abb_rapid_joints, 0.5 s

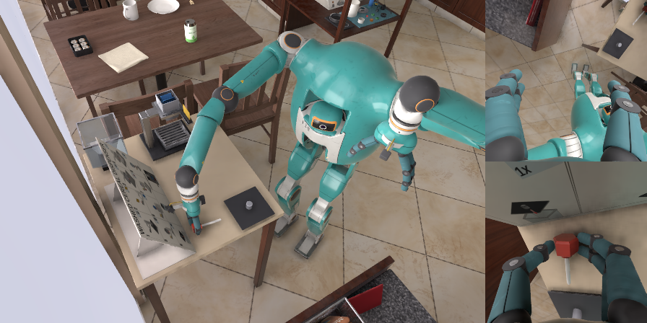R joints 91 27 -96 34 -65 61 -42, 653 -131 26, 10 19 -98, -46 -86 -22, 33, tips 0 -25 146, 12 25 147, -12 25 147. L joints 130 81 -77 94 -58 115 -38, 392 283 482, 0 0 -100, 6 -100 0, 126, tips 0 75 145, 12 -74 147, -12 -74 147. Torso joints 470. Base. Camera 1039 362 1167, -49 -39 -78, -66 75 4
T_ROB_R: MoveAbsJ [90.8,27.4,-95.5,34.3,-64.8,60.7,-42.0], vmax, fine, tool0;
T_ROB_R: g_MoveTo 33.1;
T_ROB_R: Set_thumb [0.0,-25.5,146.3];
T_ROB_R: Set_index [11.5,24.7,146.9];
T_ROB_R: Set_middle [-11.5,24.7,146.9];
T_ROB_L: MoveAbsJ [130.0,80.7,-77.2,93.6,-57.6,115.0,-38.2], vmax, fine, tool0;
T_ROB_L: g_MoveTo 126.1;
T_ROB_L: Set_thumb [0.0,75.1,145.4];
T_ROB_L: Set_index [11.5,-74.1,146.5];
T_ROB_L: Set_middle [-11.5,-74.1,146.5];
Set_torso [470.4];
Set_base [0.0,0.0,0.0];

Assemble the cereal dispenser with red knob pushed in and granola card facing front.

T_ROB_R: MoveAbsJ [90.7,27.5,-95.6,34.5,-64.9,60.5,-41.9], vmax, fine, tool0;
T_ROB_R: g_MoveTo 16.1;
T_ROB_R: Set_thumb [0.0,-8.8,139.6];
T_ROB_R: Set_index [11.5,13.4,142.8];
T_ROB_R: Set_middle [-11.5,13.4,142.7];
Set_base [0.0,0.1,0.0];
